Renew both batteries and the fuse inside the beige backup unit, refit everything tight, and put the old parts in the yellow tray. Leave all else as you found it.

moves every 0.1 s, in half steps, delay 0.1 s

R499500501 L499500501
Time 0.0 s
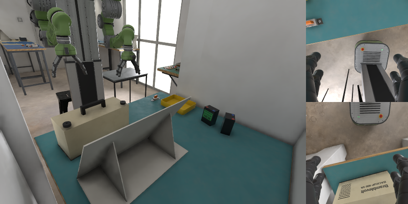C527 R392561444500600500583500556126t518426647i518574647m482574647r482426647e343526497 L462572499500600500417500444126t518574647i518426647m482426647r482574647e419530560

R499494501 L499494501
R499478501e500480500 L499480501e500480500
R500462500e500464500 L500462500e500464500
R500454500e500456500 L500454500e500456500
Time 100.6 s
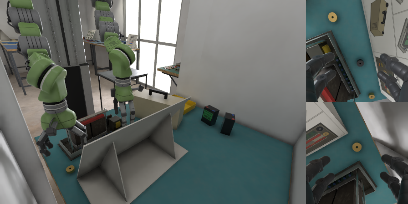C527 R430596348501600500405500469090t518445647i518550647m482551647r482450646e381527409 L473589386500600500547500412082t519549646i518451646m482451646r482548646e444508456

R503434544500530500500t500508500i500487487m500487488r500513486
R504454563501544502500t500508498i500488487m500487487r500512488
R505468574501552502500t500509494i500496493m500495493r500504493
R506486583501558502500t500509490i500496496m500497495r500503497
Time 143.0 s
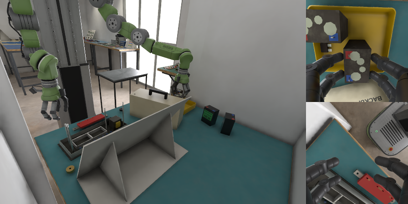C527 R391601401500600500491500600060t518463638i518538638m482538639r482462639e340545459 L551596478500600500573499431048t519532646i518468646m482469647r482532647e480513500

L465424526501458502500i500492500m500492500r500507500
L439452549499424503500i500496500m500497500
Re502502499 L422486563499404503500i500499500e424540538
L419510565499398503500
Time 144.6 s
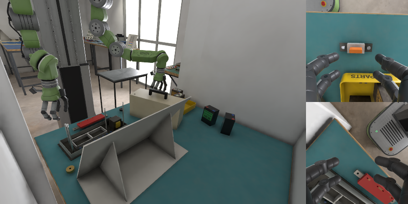C527 R391601401500600500491500600060t518463638i518538638m482538639r482462639e340545458 L517606505500600500569500572064t518540646i518460646m482460647r482540647e441536516

L496508498t500497500i500503500m500503500r500497500
L498520497t500492500i500508500m500508500r500492500
L497532495t500488500i500512500m500512500r500488500
L498538497t500488500i500512500m500512500r500488500
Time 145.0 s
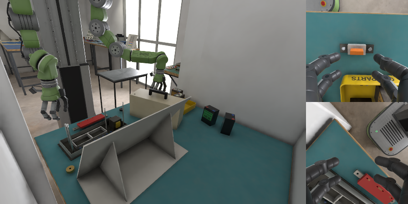C527 R391601401500600500491500600060t518463638i518538638m482538639r482462639e340545458 L517609505500600500569500572055t518535646i518464646m482464647r482535647e441537516

L497534499t500488500i500512500m500512500r500488500
L497524499t500489500i500512500m500512500r500487500
L498510501t500489500i500512500m500512500r500488500
Lt500496499i500506498m500506498r500493498
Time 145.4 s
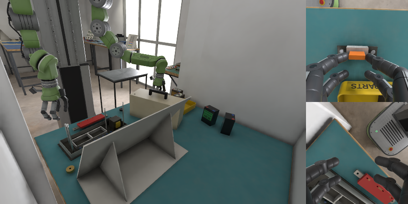C527 R391601401500600500491500600060t518463638i518538638m482538639r482462639e340545459 L517615505500600500569500572027t518521647i518478647m482479647r482521647e442538516

Lt500483493i500525489m500523489r500477489
Lt500470483i500542474m500538475r500462475
Lt500464478i500548466m500540470r500460470
Li500548467m500531477r500469476
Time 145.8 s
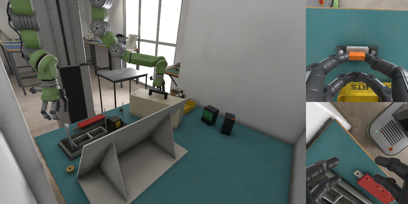C527 R391601401500600500491500600060t518463638i518538638m482538639r482462639e340545458 L517615505500600500569500572022t518518646i518480646m482495640r482505640e442538516

Lt501464478i500550466m500533477r500467476
Lt501464479
hold
hold
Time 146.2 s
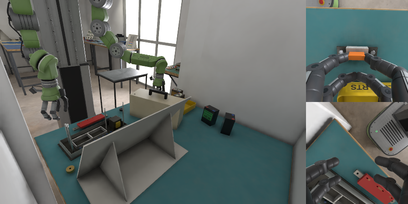C527 R391601401500600500491500600060t518463638i518538638m482538639r482462639e340545459 L517615505500600500569500572022t519518645i518480646m482495640r482505641e442538516

L498492501
L498480501
L497458499
L497436499
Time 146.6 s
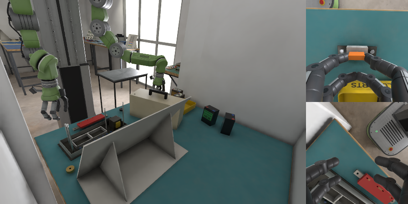C527 R391601401500600500491500600060t518463638i518538638m482538639r482462639e340545459 L517613505500600500569500572022t519518645i518480646m482495641r482505641e441538516

L498406501
L497382499500504500500
L487372485500516500500
L470378467501534502500
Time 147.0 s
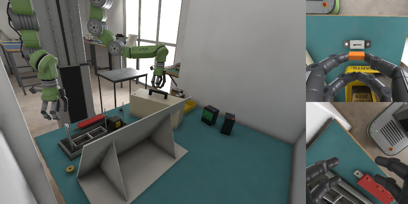C527 R391601401500600500491500600060t518463638i518538638m482538639r482462639e340545459 L516593504501600500571499571022t519517645i518480646m482495641r482505641e440534516

L447406440501562502500
L425440418499588503500
L411472406499604503500
Re500502500 L409492402498608501500e451478499
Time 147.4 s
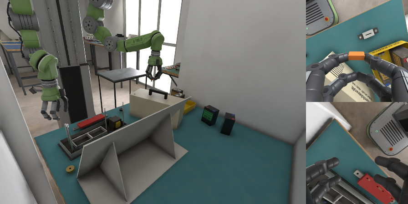C527 R391601401500600500491500600060t518463638i518538638m482538639r482462639e340545458 L504576491501600500596499529022t519517645i518480646m482495641r482505641e433528515

L408500401498610501500
L407502399498610501500
L407502399498610501500
L408502401498610501500
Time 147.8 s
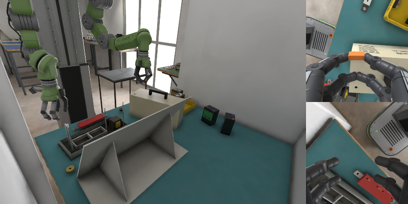C527 R391601401500600500491500600060t518463638i518538638m482538639r482462639e340545458 L486576470500600499588499453022t519517645i518480646m482495641r482505641e424525515

L407500399499612503500
L407502399499610503500
L408500398498610504500
L408502398498610504500
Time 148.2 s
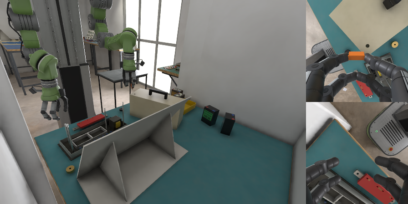C527 R391601401500600500491500600060t518463638i518538638m482538639r482462639e340545458 L467576449499600501529501404022t519517645i518480646m482495641r482505641e423523512

L407504399497610502500t499465479i501550466r500467475
L409514402497606502500i501550466
L423546419497590502500i501550466
L444582439498568501500i501550466
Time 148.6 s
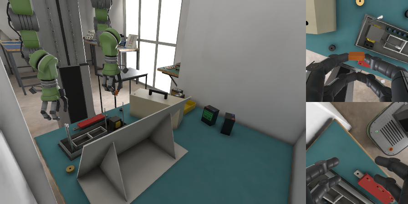C527 R391601401500600500491500600060t518463638i518538638m482538639r482462639e340545458 L449579428498600502455501411022t518518645i518480646m482495641r482505641e424521501

L469606468498538501500i501550466
L488606489i501550466
L498582501i501550466
L499552503i501550466
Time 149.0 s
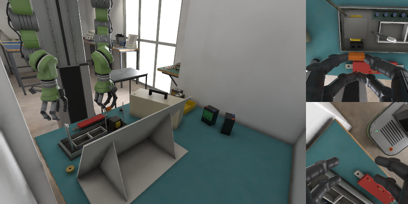C527 R391601401500600500491500600060t518463638i518538638m482538639r482462639e340545458 L443599422498600503435501424022t518518645i518480646m482495641r482505641e424526494

L499524503i501550466
Li501550466
Li501550466
Li501550466
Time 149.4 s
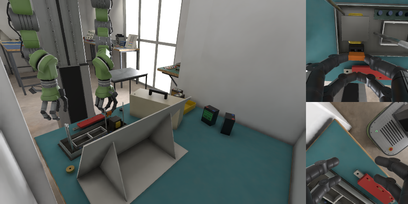C527 R391601401500600500491500600060t518463638i518538638m482538639r482462639e340545459 L443604422498600502436500424022t518518645i518480646m482495641r482505641e424529494

hold
hold
L501500502
hold
hold
L499500503
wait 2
L498504504499498498500
L496510505497498495500
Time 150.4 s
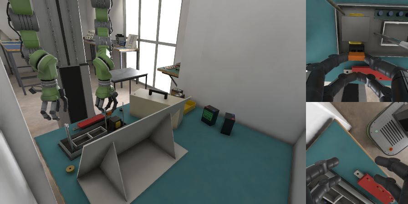C527 R391601401500600500491500600060t518463638i518538638m482538639r482462639e340545459 L444604422498600502436500423022t518518645i518480646m482495641r482505641e424529494

L495512503498498497500
L497512502
L500512500
L501512502
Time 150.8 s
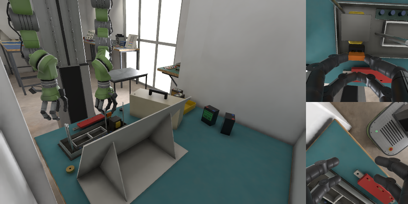C527 R391601401500600500491500600060t518463638i518538638m482538639r482462639e340545459 L443607422500600501437500423022t518518645i518480646m482495641r482505641e423530495

hold
hold
hold
L499508503
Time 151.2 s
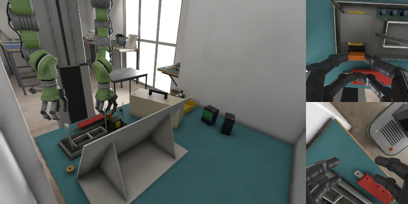C527 R391601401500600500491500600060t518463638i518538638m482538639r482462639e340545458 L443608422500600500437500423022t518518645i518480646m482495641r482505641e424530495

L499518503
L499524503
L498524504500500500500
L499514506
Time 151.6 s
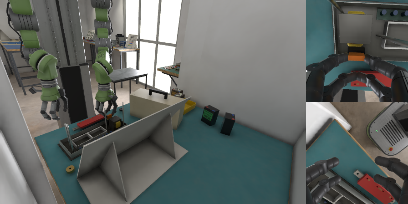C527 R391601401500600500491500600060t518463638i518538638m482538639r482462639e340545458 L443610422500600500437500422022t518517645i518480645m482495641r482505641e424531495

L498504504
L499500503
hold
hold
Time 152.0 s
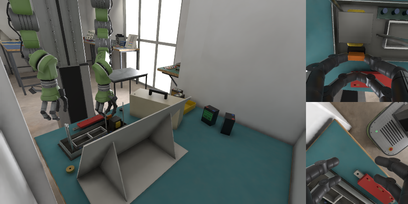C527 R391601401500600500491500600060t518463638i518538638m482538639r482462639e340545458 L443610422501600500437500422022t518517645i518480646m482495641r482505641e423531495

hold
L499500503t501481491i500529487m500518489r500481489
L499498503t500499500i500501500m500501500r500499500
Lt500501500i500499500m500499500r500501500
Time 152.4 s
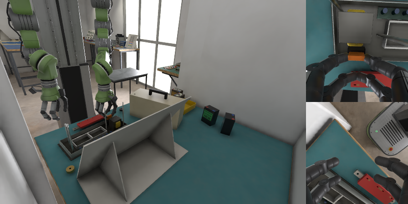C527 R391601401500600500491500600060t518463638i518538638m482538639r482462639e340545458 L443610422500600500437500423023t518518645i518479646m482495641r482505641e424531495

L501496502t500501500i500499500m500499500r500501500
L499486503t500501500i500499500m500499500r500501500
L499472503t500502500i500498500m500499500r500502500
L506448508t500509500i500491500m500485502r500515502
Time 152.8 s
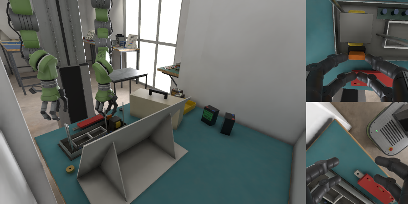C527 R391601401500600500491500600060t518463638i518538638m482538639r482462639e340545458 L443609422500600500437500423028t518521646i518477646m482492642r482507642e424531495

L516428516t500516500i500486500m500477504r500523504
L526412531t500519501i500483500m500472504r500528504
L534406540t500519501i500482501m500474503r500526503
L537408540t501518500i500481500m500476501r500524501
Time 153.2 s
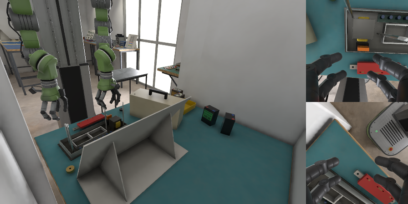C527 R391601401500600500491500600060t518463638i518538638m482538639r482462639e340545459 L447593427500600499437500423060t518539646i518462646m482469646r482532646e423528500

L534422535t501516500i500483500m500479500r500520500
L524444525t500509500i500490500
L513466515i500496500
L506484508r500503500
